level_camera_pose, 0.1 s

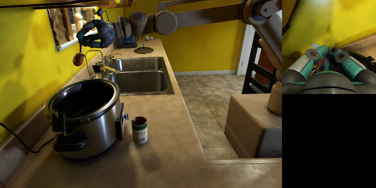R -220 96 691, -96 18 -24, 9 94 32, 1, tips 0 -13 120, 8 5 119, -9 5 119. Camera 446, -2 43 90, 100 5 0
R445524423404518476509594532001t500500500i500500500m500500500

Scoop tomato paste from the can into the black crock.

R440524421404518476509594532000t500514490i489493490m512493490
